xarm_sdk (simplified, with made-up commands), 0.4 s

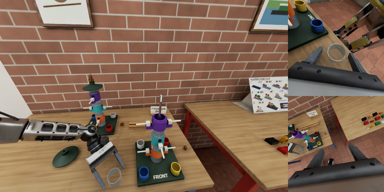R 342 -267 437, 54 20 -82, 35 -94 0, 79. L 277 240 29, -22 -76 -62, -96 29 0, 82. Base. Camera 125 36 499, 83 36 -43, 40 -92 0
right.set_servo_cartesian([341.6, -267.4, 436.9, -179.9, -34.8, 20.3])
right.set_gripper_position(607)
left.set_servo_cartesian([277.0, 240.1, 29.2, -179.8, -51.9, -106.8])
left.set_gripper_position(637)
base.move(0.0, 0.0, 0.0)

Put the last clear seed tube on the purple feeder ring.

right.set_servo_cartesian([341.5, -267.3, 437.0, -179.9, -34.8, 20.3])
left.set_servo_cartesian([274.5, 231.4, 22.4, -179.7, -51.9, -106.8])
left.set_gripper_position(397)
base.move(-0.1, 0.0, 0.0)
